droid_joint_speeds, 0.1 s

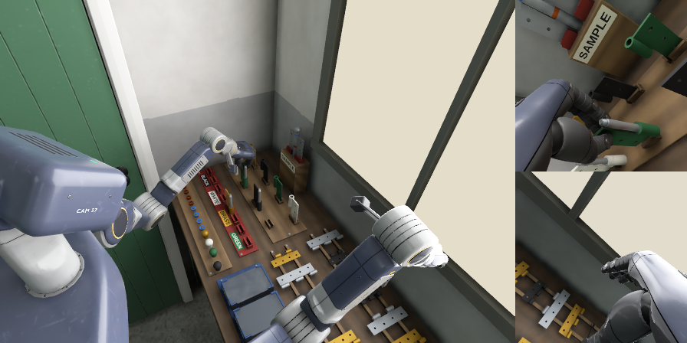R joints -10 68 15 87 -15 -115 -11, 582 -198 1170, 0 0 -100, 100 0 0, 96, tips 15 -12 123, 21 106 124, 4 106 125, -13 107 122, -28 104 102. L joints 53 49 -39 77 28 -71 -26, 596 465 975, 9 34 -94, -99 16 -4, 0, tips 15 -39 124, 24 -53 126, 5 -53 125, -10 -41 57, -21 -41 52. Torso joints 620. Base. Camera 134 -327 1749, 42 63 -66, 83 -55 0

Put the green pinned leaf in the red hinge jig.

[0.00, 0.00, 0.00, 0.00, 0.00, 0.00, 0.00, 0.00, 0.000, 0.000, 0.000, 0.000, 0.000, 0.000, 0.000, 0.000, 0.000, 0.000, 0.000, 0.000, 0.000, 0.000, 0.000, 0.12, 0.04, -0.06, 0.40, 0.05, -0.34, 0.15, 1.00, 0.000, 0.000, 0.000, 0.000, 0.000, 0.000, 0.000, 0.000, 0.000, 0.000, 0.000, 0.000, 0.000, 0.000, 0.000, 0.000, 0.000, 0.000, 0.00]
